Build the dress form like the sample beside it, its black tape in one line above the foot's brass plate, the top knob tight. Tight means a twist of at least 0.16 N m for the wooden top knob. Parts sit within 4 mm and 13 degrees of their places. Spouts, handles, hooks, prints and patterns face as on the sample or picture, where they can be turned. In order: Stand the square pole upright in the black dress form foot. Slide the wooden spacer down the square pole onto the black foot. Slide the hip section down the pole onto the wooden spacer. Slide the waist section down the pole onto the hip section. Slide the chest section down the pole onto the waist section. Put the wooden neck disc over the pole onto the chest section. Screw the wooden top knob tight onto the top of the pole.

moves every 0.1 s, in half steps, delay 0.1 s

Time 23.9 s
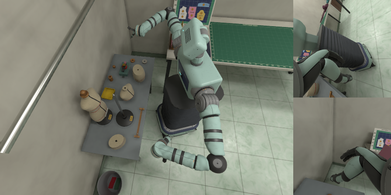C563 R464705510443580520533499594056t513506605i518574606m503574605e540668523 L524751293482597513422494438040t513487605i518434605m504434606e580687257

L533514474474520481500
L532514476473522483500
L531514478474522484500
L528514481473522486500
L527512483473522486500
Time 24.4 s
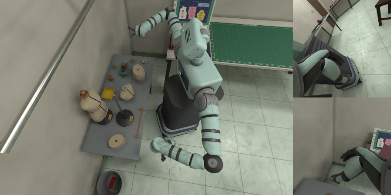C563 R464705510443580520533500594056t513506605i518574606m503574605e540668523 L533756286499600491410495457040t513487605i518434605m504434606e575687258

L527512483474524489500
L529514484473524490500
L530516485473524490500
L532518483474524491500
L537520480475524494500
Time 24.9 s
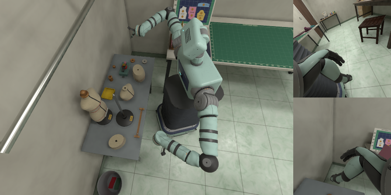C563 R464705510443580520533500594056t513506605i518574606m503574605e540668523 L541760280504593465402497480040t513487605i518434605m504434606e571690258

L542522479473526496500
L546526477472526497500
L549528473474526499500
L558534467474526499500
L567540464476526500500
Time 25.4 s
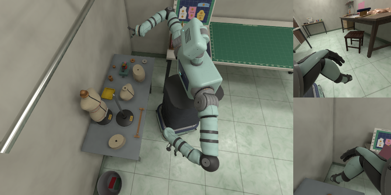C563 R464705510443580520533500594056t513506605i518574606m503574605e540668523 L553768272495581442400498506040t513487605i518434605m504434606e574694259

L576544459477526501500
L581548455480524503500
L579548458485518504500
L571542462489512502500
L553530471494508501500
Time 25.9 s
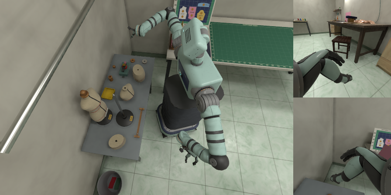C563 R464705510443580520533500594056t513506605i518574606m503574605e540668523 L573781260480569430404500527040t513487605i518434605m504434606e589700260

L533520482
L516508492
hold
L503498500
hold
B501501501
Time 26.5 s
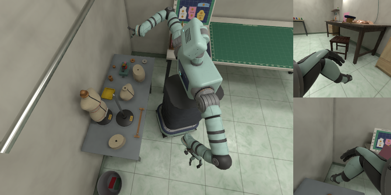C563 R464705510443580520533500594056t513506605i518574606m503574605e539668523 L579785257479568430404500529040t513487605i518434605m504434606e593700261

B507506511
B518515528
B527524542
B529526546
B525522539
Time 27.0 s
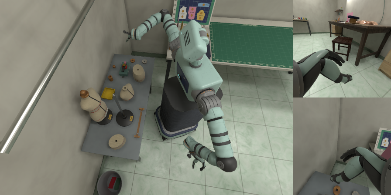C563 R451705495441579515525500597056t513506605i518574606m503574605e524668512 L585784250484568428402500522040t513487605i518434605m504434606e598700255

R505496503499500502500 B515513523
hold
R514500522
hold
hold
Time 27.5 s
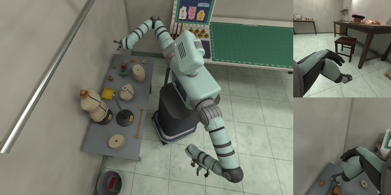C563 R438705475440579511518500598056t513506605i518574606m503574605e511670500 L591784242489568428401500514040t513487605i518434605m504434606e603700248

hold
hold
hold
hold
hold
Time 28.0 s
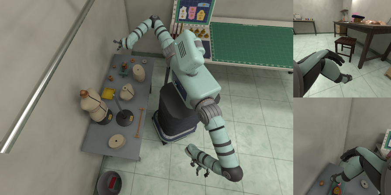C563 R438705475440579511518500598056t513506605i518574606m503574605e510669500 L590785242490568428401500514040t513487605i518434605m504434606e603700249

hold
hold
R498502499
R497508500499502502500
R494516501496502502500e494508498
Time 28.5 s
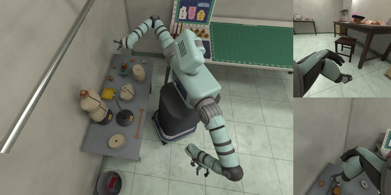C563 R438705475440579511518500598056t513506605i518574606m503574605e510669500 L590785242490568428401500514040t513487605i518434605m504434606e603700249

R491524499495502504500e491516499
R488530499495502504500e488518496
R485538497492502504500e488516496
R482546494492500504500e485522497
R479550492494498505500e480524493
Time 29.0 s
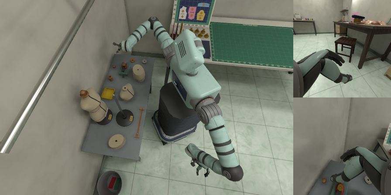C563 R434714475438578509520505598056t513506605i518574606m503574605e508672499 L590785242490568428401500514040t513487605i518434605m504434606e603700248

R478554487493498507500e479522492 Le502500501
R476558483493496507500e474526491
R472560480493492507500e474524489 Le500500500
R471562475494490508500e470522486 Le500500500
R472562470494488508500e468518482
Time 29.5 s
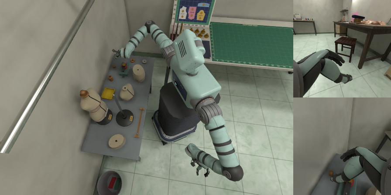C563 R426730470434575502517512598056t513506605i518574606m503574605e501678497 L590785242490568428401500514040t513487605i518434605m504434606e603700249

R472560467495484507500e467514481
R473556466498480506500e465506480
R474554464500476507500e463506476
R474550464500474507500e466500478
R478546465501472506500e464498474
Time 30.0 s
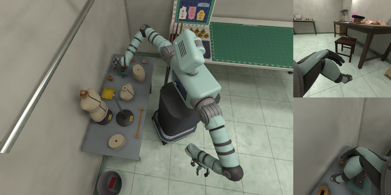C563 R418747461429570489499515599056t513506605i518574606m503574605e492682491 L590785242490568428401500514040t513487605i518434605m504434606e603700249

R480540469503470502500e467492477
R484534474506470502500e467492474
R489532477506470502500e470488476
R490526483507470500500e475482480
R494522488508470499500e476484478
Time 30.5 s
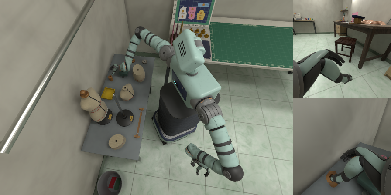C563 R412759451432568472471510595056t513506605i518574606m503574605e483680484 L590785242490568428401500514040t513487605i518434605m504434606e603700249

R496516495510472497500e480480480
R499512502510476497500e481482482
R499510504508478496500e484482484
R500506507508480496500e486482485
R501504508508484496500
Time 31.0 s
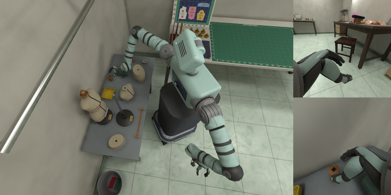C563 R410764449442572462448504585056t513506605i518574606m503574605e477675479 L590785242490568428401500514040t513487605i518434605m504434606e603700249

R503502507508488496500e495490494
R503498507507490497500e491488489
R501498506504494498500
R502498504
hold
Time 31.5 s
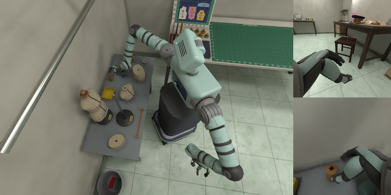C563 R410765451449576460439500579056t513506605i518574606m503574605e476671477 L590784242490568428401500514040t513487605i518434605m504434606e603700249

hold
hold
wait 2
R502498501500498500500
hold
hold
